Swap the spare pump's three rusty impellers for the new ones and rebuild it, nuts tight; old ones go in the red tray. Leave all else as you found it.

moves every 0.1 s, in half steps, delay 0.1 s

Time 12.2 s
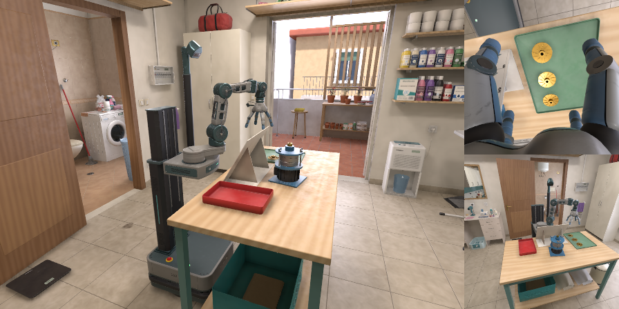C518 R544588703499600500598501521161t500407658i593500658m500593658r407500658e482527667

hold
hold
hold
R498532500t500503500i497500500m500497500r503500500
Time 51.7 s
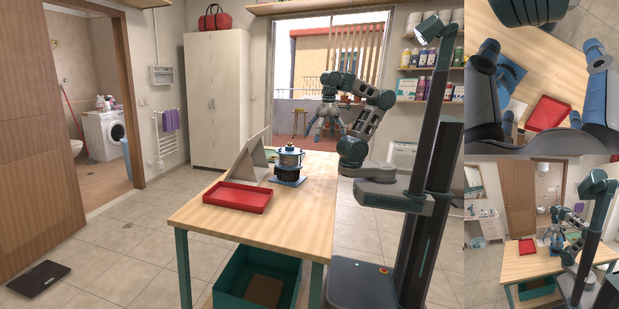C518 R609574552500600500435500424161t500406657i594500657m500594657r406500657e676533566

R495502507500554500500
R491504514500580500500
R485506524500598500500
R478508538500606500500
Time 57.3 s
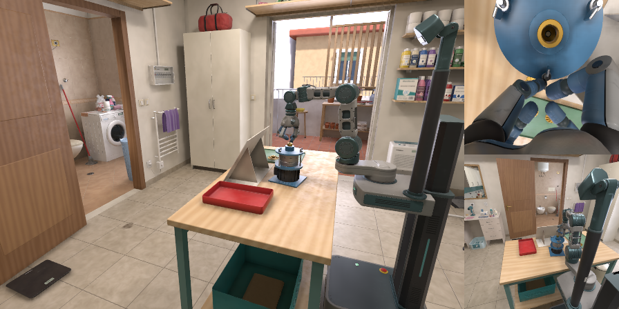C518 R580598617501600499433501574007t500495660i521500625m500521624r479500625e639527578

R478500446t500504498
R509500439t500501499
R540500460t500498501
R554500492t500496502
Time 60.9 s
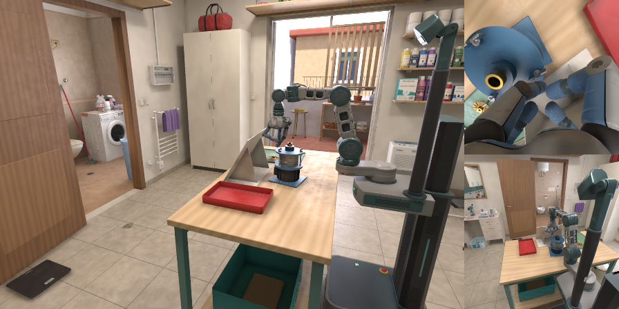C518 R559595591500600500405500530002t500500658i521500625m500521624r479500625e629528572

R498508462500500500500
R519500457
R544502470e541490472
R554500502t500496502
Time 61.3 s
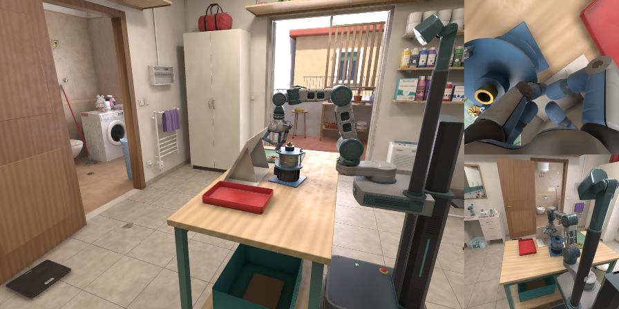C518 R561598584500600500405500530000t500503656i521500625m500521624r479500625e633527568

R542500532t500495503
R514500552t500496502
R488500554
R462500533
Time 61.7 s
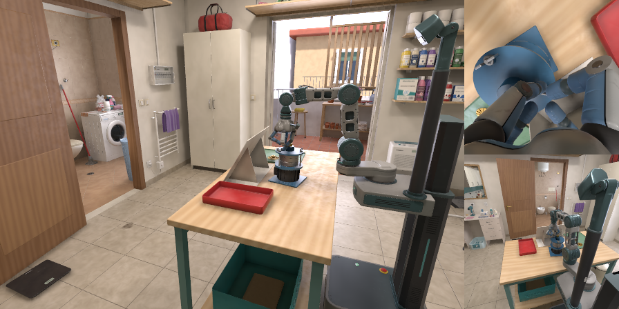C518 R568598589500600500405500530003t500499658i521500625m500521624r479500625e637527569

R448500507
R455500475t500503499
R473500453
R503500440t500505498
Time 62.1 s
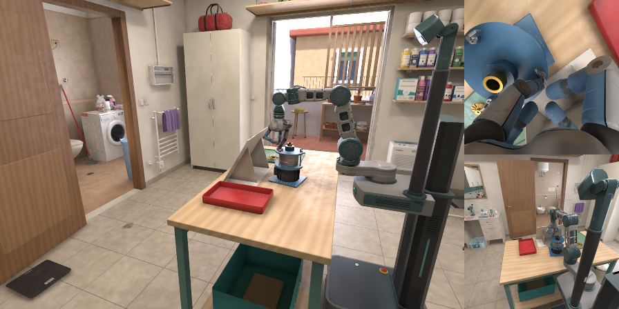C518 R559598592501600500405501531005t500497659i521500625m500521624r479500625e628529571

R531500446
R550500478
R553500515
R530500542t500496502
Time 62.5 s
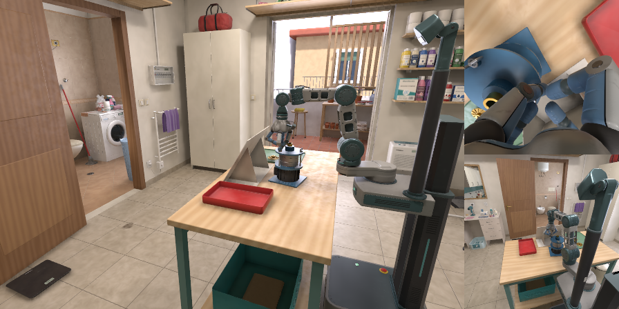C518 R564598584500600500405500530000t500504656i521500625m500521624r479500625e634527567

R504500554t500496502
R474500547t500496501
R453500527
R449500491
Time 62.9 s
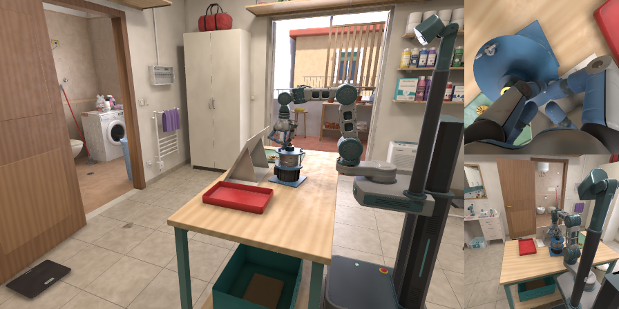C518 R566598593500600500405500530005t500497659i521500625m500521624r479500625e634527571

R461500464t500502499
R488500447
R515500439t500502499
R542500458t500500501
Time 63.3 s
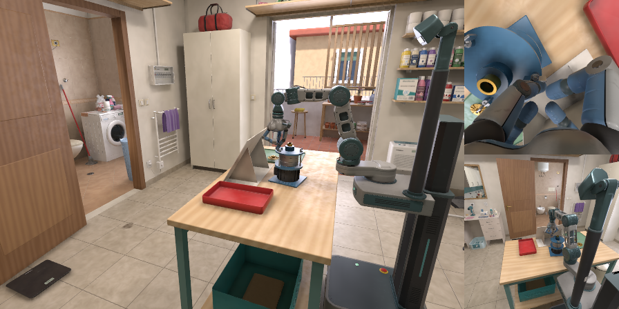C518 R559598590500600500405500531000t500501656i521500625m500521624r479500625e628528571

R554500494
R544500531t500498502
R520500551t500496502
R489500552
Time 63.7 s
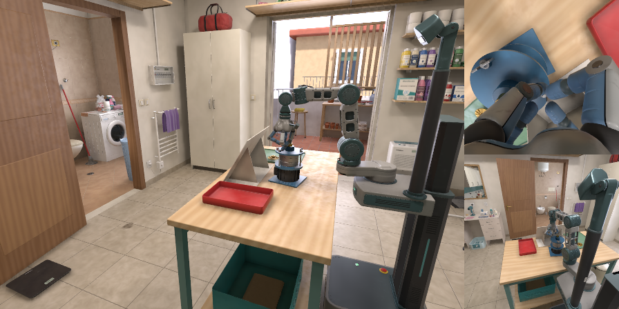C518 R567597586500600500405499530000t500502657i521500625m500521624r479500625e637526568

R464500541t500498501
R449500509
R452500478t500502499
R473500453t500504498
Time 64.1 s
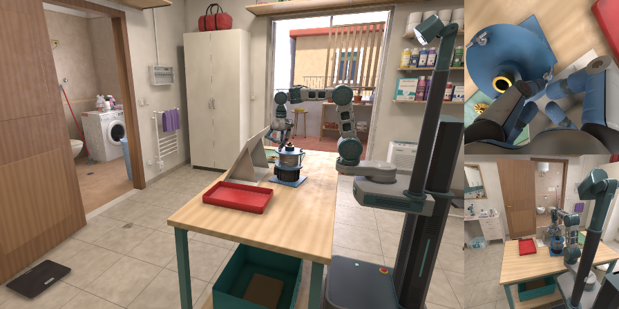C518 R562597594501600500405501530006t500496660i521500625m500521624r479500625e630528573

R499500443t500504498
R529502448t500502499
R550502475t500497501
R544498515
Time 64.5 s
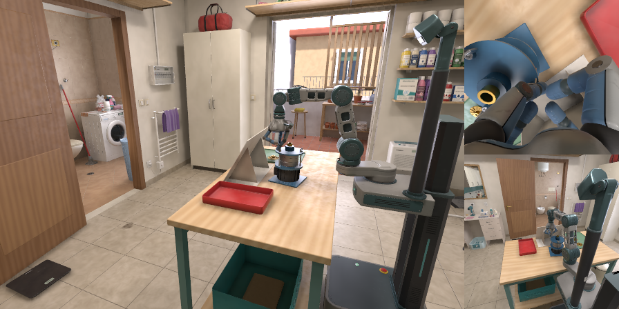C518 R562598584500600500405500530000t500501657i521500625m500521624r479500625e634527568

R529498539
R513500530
R505500513
hold
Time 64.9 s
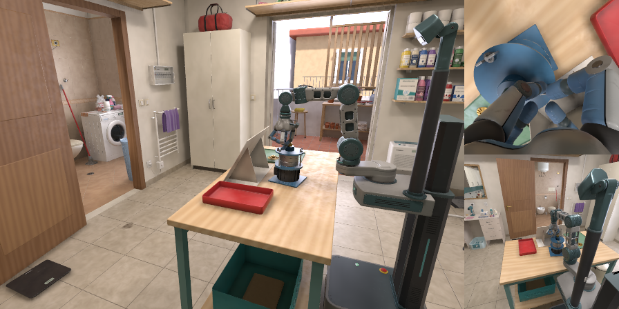C518 R568597589500600500405500530002t500500657i521500625m500521624r479500625e637526569

hold
R500478500
R504456499500498500500
R520450500500492500500
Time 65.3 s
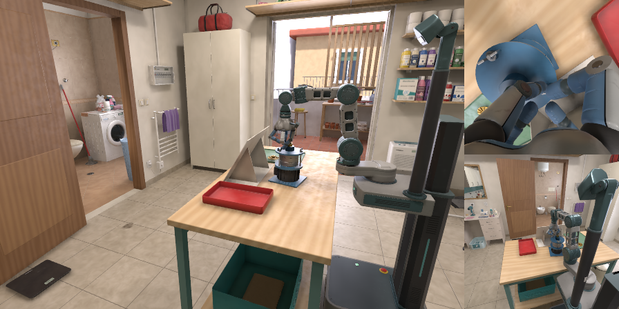C518 R568594589500600500405500530002t500500657i521500625m500521624r479500625e638526569

R541460501500484500500
R568480503500472500500
R585500503500460498500
R574522502500444498500
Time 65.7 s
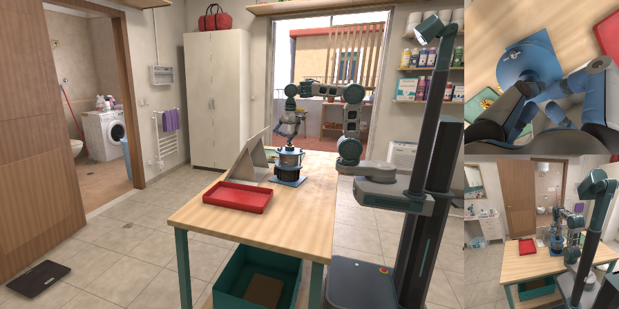C518 R579588590499600500401499515002t500500657i521500625m500521624r479500625e650526568

R551538501500434498500
R525548501500454498500
R508546498
R497528478500498500500
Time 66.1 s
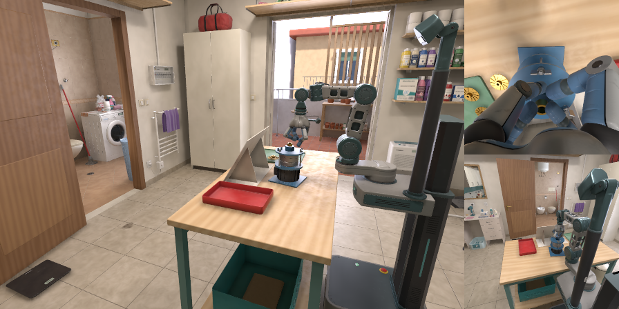C518 R588595590500600500402500479002t500500657i521500625m500521624r479500625e657526569

R499510457
R519500459
R545500473e542510476
R552500505t500497502
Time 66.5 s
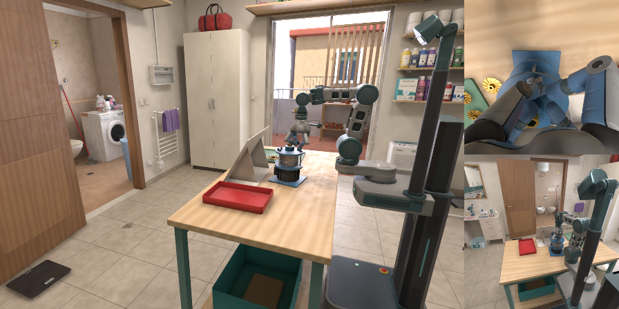C518 R589598584500600500402500478000t500503655i521500625m500521624r479500625e659527567

R542500532
R513500550t500496503
R485500553t500495503
R460500532
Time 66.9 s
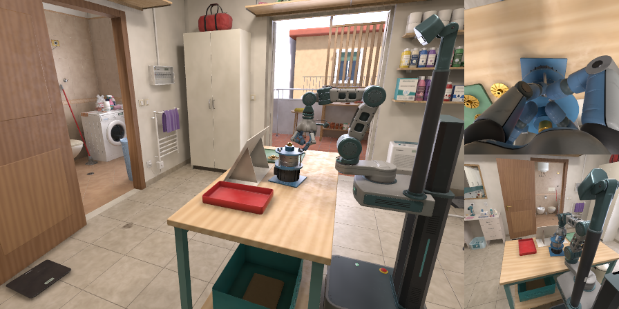C518 R596598589500600500402500478002t500500658i521500625m500521624r479500625e663528566

R448500506
R455500473
R475500452t500503499
R509498447t500504498
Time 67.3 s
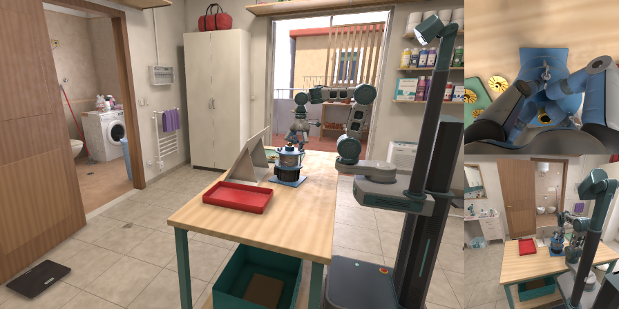C518 R587598590500600500402500479007t500495660i521500625m500521624r479500625e656526568

R536500451t500504498
R555500479
R553502517
R529502547t500496502
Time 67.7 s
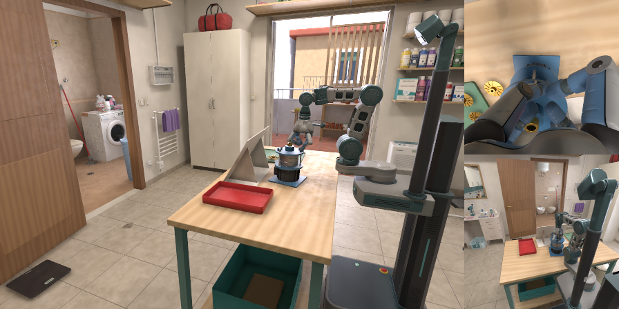C518 R594598583499600500402499478000t500504656i521500625m500521624r479500625e665528565

R500500555t500495502
R471500543
R451500519t500498501
R452500486
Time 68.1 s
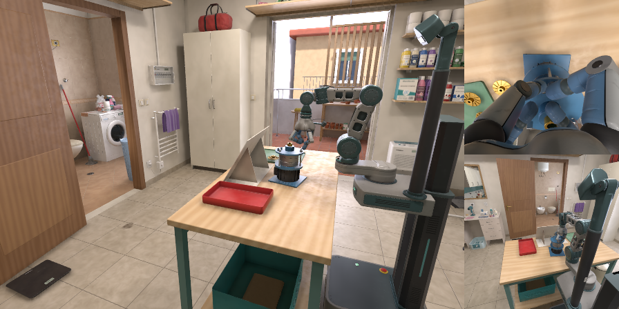C518 R593598592500600499402500479005t500497659i521500625m500521624r479500625e659527568

R465500461t500502499
R494500448t500504498
R523500446t500505498
R547500465t500502499
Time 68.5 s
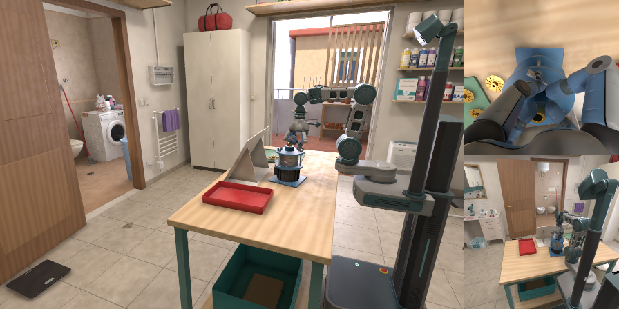C518 R588598586500600500402500479000t500502656i521500625m500521624r479500625e659527566

R557502497
R540500534t500496502
R516500552t500495503
R483500551t500495503
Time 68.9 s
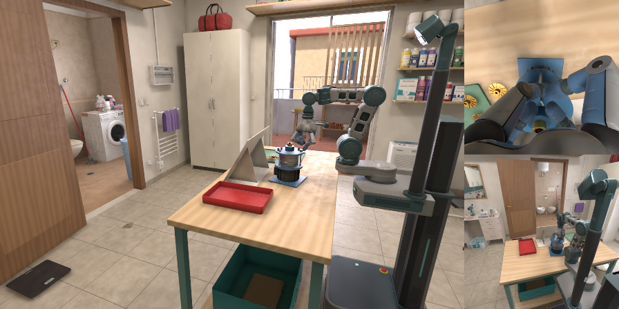C518 R596597585499600500402499478000t500503656i521500625m500521624r479500625e666529565

R458500534t500496502
R449500501
R455500471t500501499
R481500451t500503499
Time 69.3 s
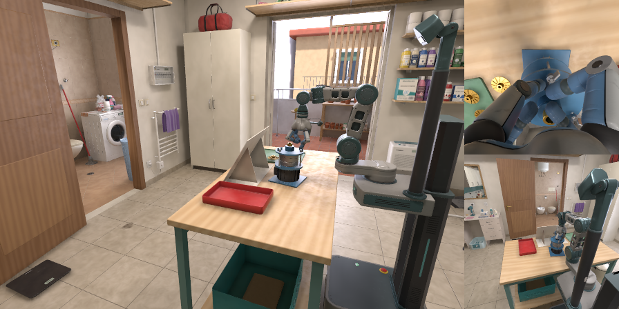C518 R589597591500600500402500479007t500495660i521500625m500521624r479500625e656526569

R507500447t500504498
R534500462t500504498
R549498483
R534478505
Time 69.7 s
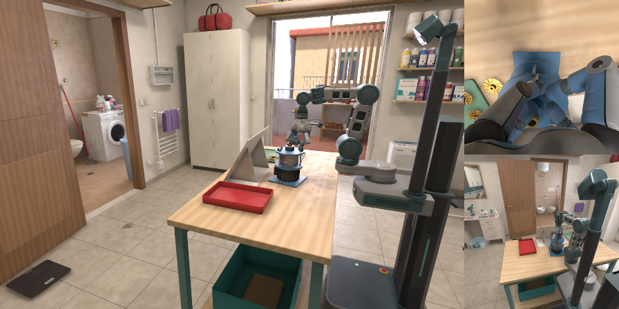C518 R590597583500600500402500478002t500500658i521500625m500521624r479500625e660527566

R513458505
R500448500
R500450502
R501468504
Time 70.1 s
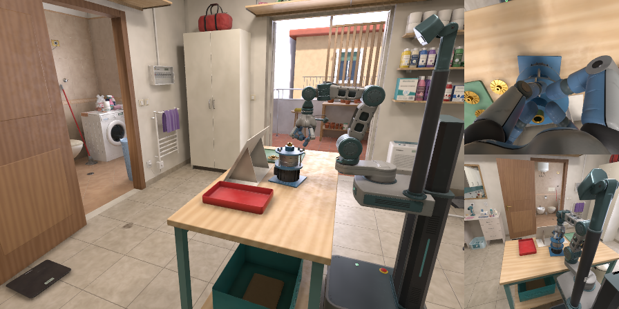C518 R594590583499600500402499479002t500500657i521500625m500521624r479500625e665528565

hold
hold
hold
Rt500499501m500500501
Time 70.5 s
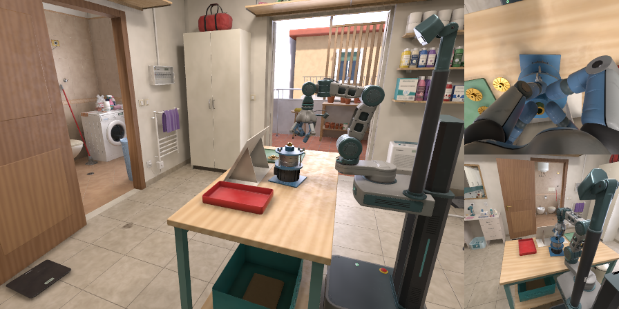C518 R594586584500600500402500479002t500500657i521500625m500521624r479500625e664528566

Rt500486505i506500511m500507511r493500511
Rt500458510i528500529m500528529r472500529
Rt500429506i555500534m500555534r445500534
R500500498t500425496i565500522m500565522r435500522
hold
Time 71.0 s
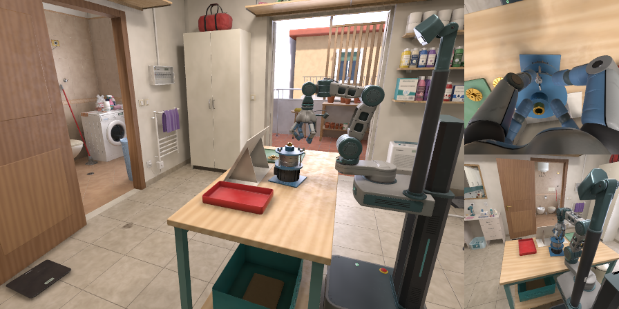C518 R594586584500600500402500479063t500461667i543500651m500543650r457500651e664528566

Rt500472491i527500498m500527498r473500498
hold
hold
Rt500505500i495500500m500494500r505500500
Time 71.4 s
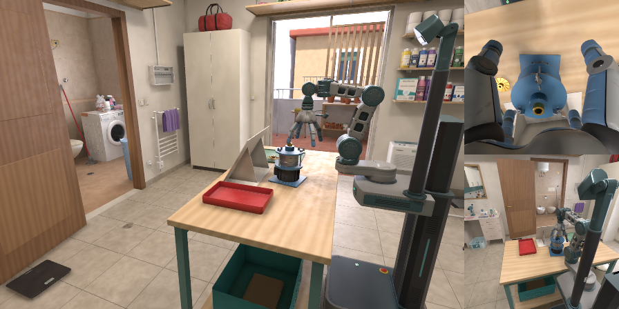C518 R594586584500600500402500479161t500408658i592500658m500592658r408500658e664528566

R500502500t500512500i489500500m500488500r512500500
R500504502500498500500t500512500i489500500m500488500
R498506502500496500500t500510499i490500499m500489499r510500499
R498504502500496500500t500511499i490500499m500489499r510500499
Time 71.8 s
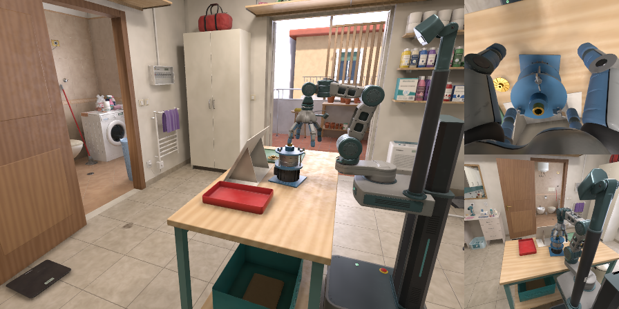C518 R594586584500600500402500478147t500418658i584500658m500583658r417500658e664528566

R498504500500496500500t500511500i489500500m500489500r511500500
R498504502500496500500t500512500i488500500m500488500r512500500
R498504502500494500500t500513500i488500500m500487500r512500500
R498504502500494500500t500512500i489500500m500488500r512500500
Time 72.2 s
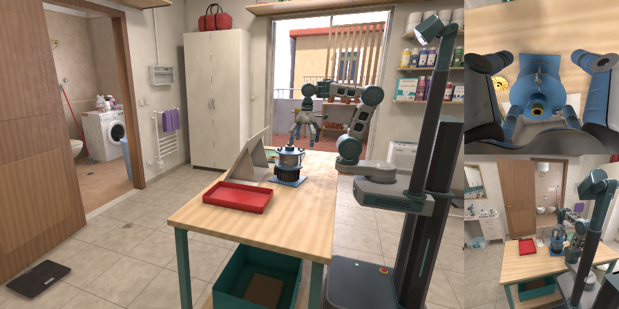C518 R594587584500600500403500475117t500433657i570500658m500569657r431500658e664528566

R498504502500492500500t500512500i488500500m500488500r512500500
R498504502500492500500t500512500i488500500m500488500r512500500
R499504504500492500500t500512500i488500500m500488500r512500500
R497504505500492500500t500512500i488500500m500488500r512500500
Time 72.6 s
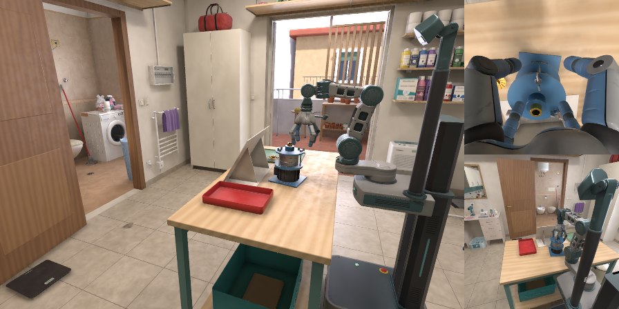C518 R594588585500600500405500470092t500446657i558500658m500556658r443500658e663528567

R497504505500492500500t500512500i488500500m500488500r512500500
R497504505500490500500t500512500i488500500m500488500r512500500
R498504502500490500500t500512500i487500500m500488500r512500500
R498504502500492500500t500512500i487500500m500488500r513500500
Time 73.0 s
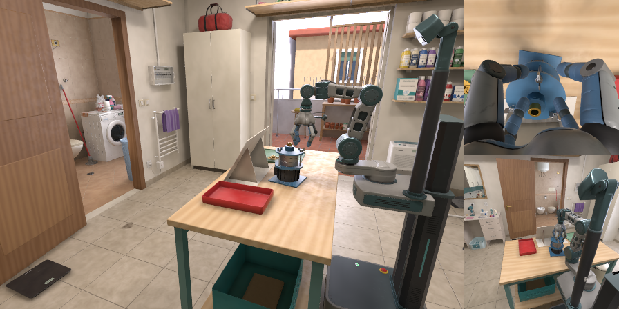C518 R593589586500600500407500462059t500463657i543500658m500541658r458500658e663528568

R497504503500492500500t500512500i487500500m500488500r513500500
R497504505500492500500t500505500i487500500m500488500r513500500
R497504505500492500500t500505500i494500500m500495500r506500500
R499506504500492500500t500503500i494500500m500494500r506500500
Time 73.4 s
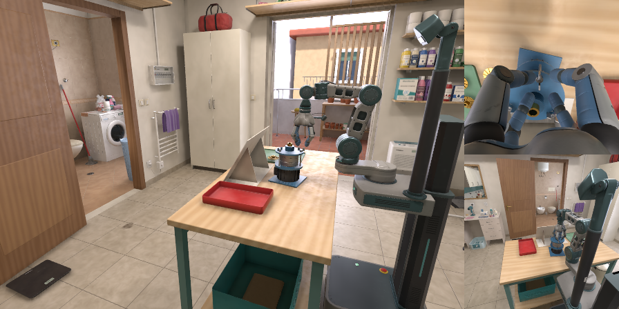C518 R592590586500600500410500457034t500474658i528500658m500527658r473500658e662527569

R498506502500492500500t500503499i496500498m500497498r503500498
R498504502500492500500t500506498i491500497m500491497r509500497
R498504502500494500500t500502499i497500499m500498499r503500499
R498504502500494500500t500503499i495500498m500495498r506500498
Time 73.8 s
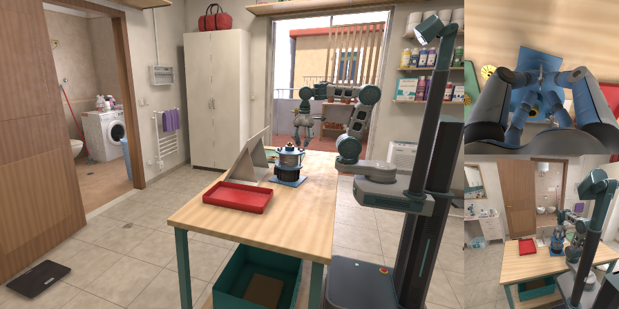C518 R592591587500600500412500452026t500478657i523500657m500523656r477500656e662527569

R498504502t500497501i503500501m500503501r497500501
R498504502500496500500i502500502m500502502r498500502
R498506500i503500502r497500502
R500518500
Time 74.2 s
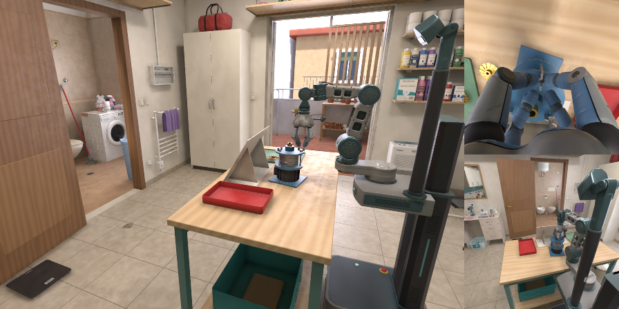C518 R592592587500600500414500449025t500478657i521500656m500522656r479500656e661527570

R500530500
R500532500
R500528500
R500516500
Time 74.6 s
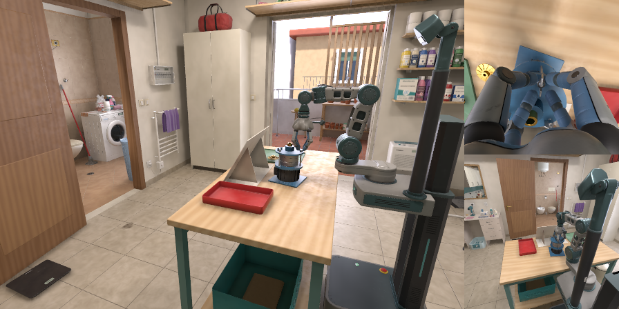C518 R592597587501600500414500449027t500477657i523500657m500523658r478500657e661527570

hold
hold
Rt500504500i495500500m500495500r505500500
hold
Rt500504500i495500500m500494500r505500500
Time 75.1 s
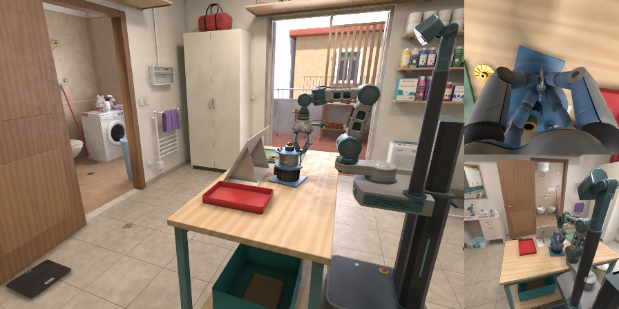C518 R591599587500600500414500449023t500479657i521500658m500521658r480500658e661527570

Rt500504500i495500500m500494500r505500500
Rt500504500i495500500m500494500r505500500
Rt500504500i495500500m500494500r505500500
Rt500501500i498500499m500497499r502500499
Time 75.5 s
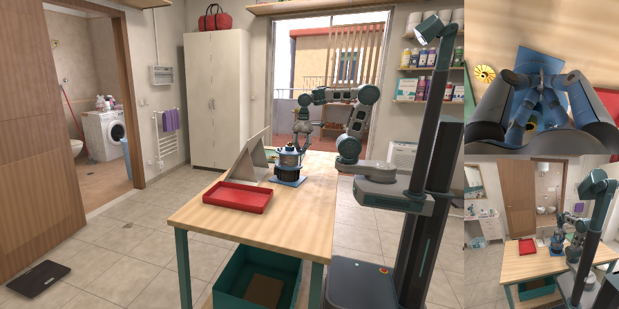C518 R591599587500600500414500449014t500483657i516500658m500516658r484500658e661527570

Rt500503498i493500496m500493496r507500496
Rt500506496i489500493m500488492r512500493
Rt500508496i487500493m500486492r514500493
R502500500500494500500m500487493r513500493
R502498500500472500500t500507497
R500496500500452500500
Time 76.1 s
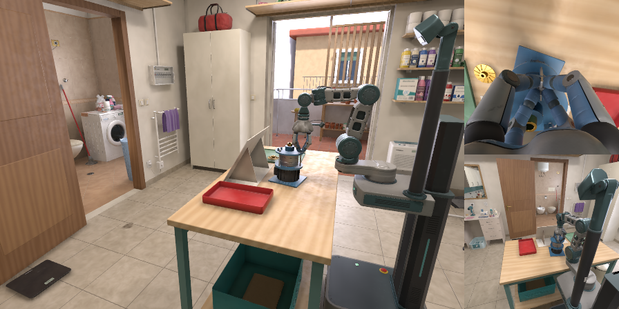C518 R591600587500600500415500448011t500484657i515500657m500514657r485500658e661527570

R500488500500462500500
R500482500
R500472500
R502466498500500500500
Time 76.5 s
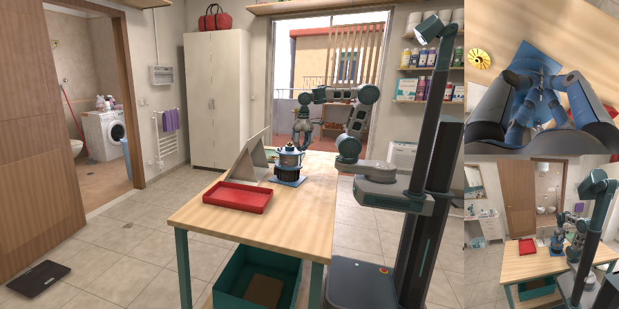C518 R592597587500600500430500429011t500484657i515500657m500514657r485500657e662527572

R498474480
R494492456500498500500e500500482
R490516426500496500500
R486536403500496500500
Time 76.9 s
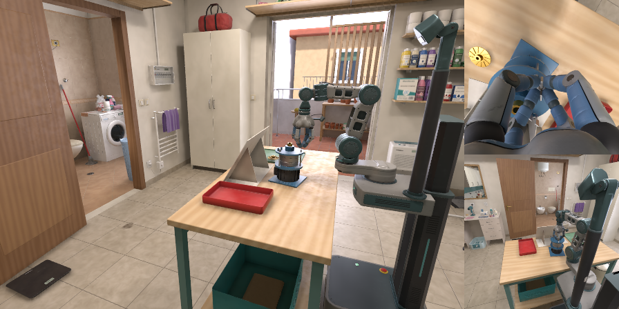C518 R591592583500600500430500428011t500484657i515500657m500514657r485500657e662527571

R485550389500496500500
R484556385500496500500
R484562385500496500500
R487566386498496500500
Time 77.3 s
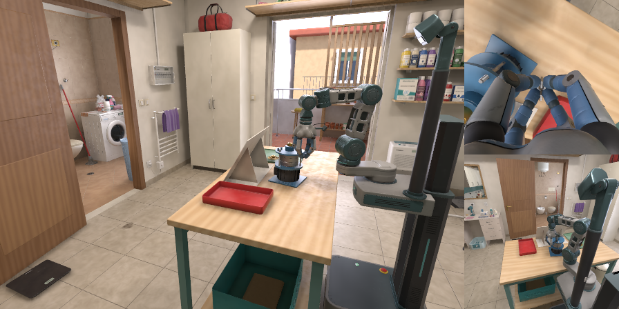C518 R588602561501600501432501426011t500484657i515500657m500514657r485500657e659527565

R487570386498496502500
R485572389498496502500
R486576392498496500500
R487580398498496500500
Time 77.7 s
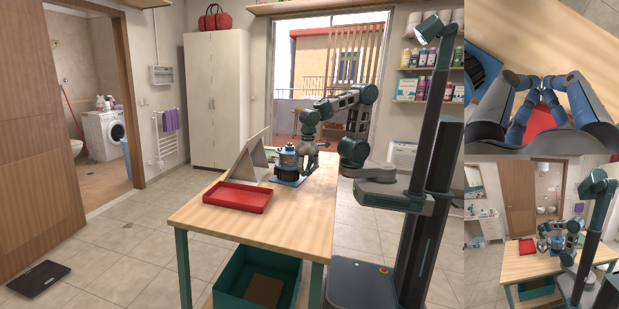C518 R585617536500600501434501425011t500484657i515500657m500514657r485500657e649526557

R488582410498496502500
R490582426498496502500
R494574456
R498560482
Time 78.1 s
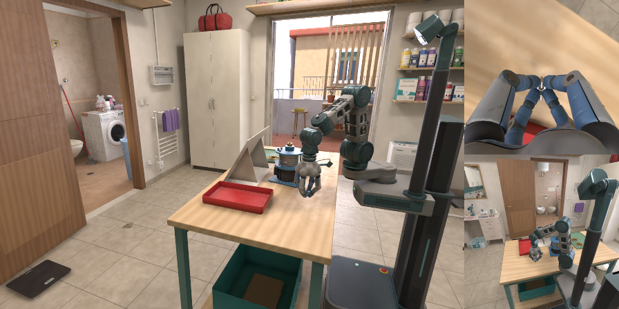C518 R583635517501600501437501423011t500484657i515500657m500514657r485500657e635527543

R499534496
hold
hold
hold
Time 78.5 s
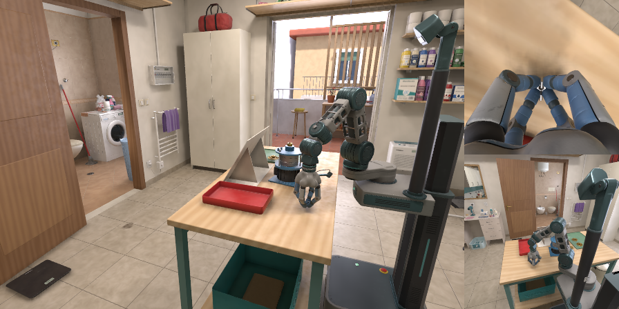C518 R582643515500600501437501422011t500484657i515500657m500514657r485500657e629529540

hold
R500502502
R500506502
R500510500
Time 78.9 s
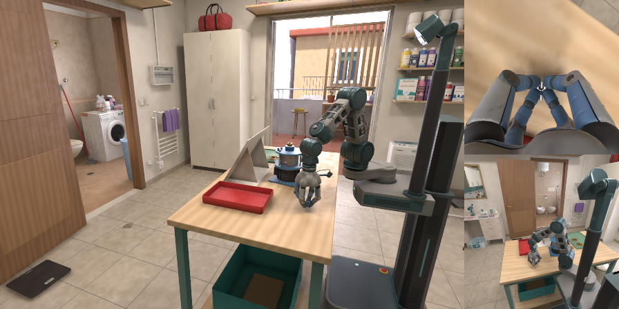C518 R582643515500600500437500423011t500484657i515500657m500514657r485500657e630529540

R498510500
R500510500
R500506500
hold
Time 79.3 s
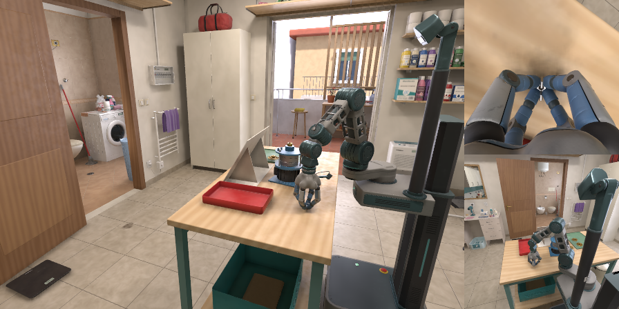C518 R582645515500600500437500423011t500484657i515500657m500514657r485500657e628530539

R500500500
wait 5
Rt500504498i494500497m500494497r506500497
Rt500499500i501500500m500499500r501500500
Rt500498500i502500500m500502500r498500500
Rt500496500i504500500m500504500r496500500
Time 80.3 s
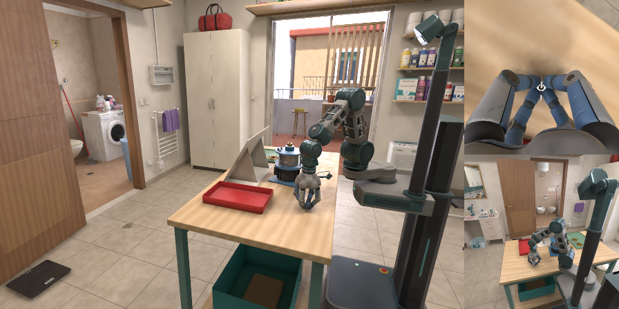C518 R582645515500600500437500423014t500483657i517500658m500515658r484500658e628530539

Rt500494500i506500500m500508500r493500500
Rm500508500r493500500
Rt500498500m500508500r493500500
Ri503500500m500506500r496500500
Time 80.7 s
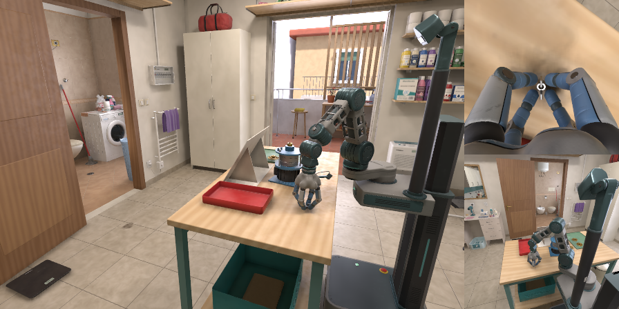C518 R582645515500600500437500423026t500477657i521500657m500522657r478500657e628530539

R500488500m500501500r499500500
R500468500m500498500r501500500
R500448508498514500500i500500501r502500500
R497436521498542500500i499500500
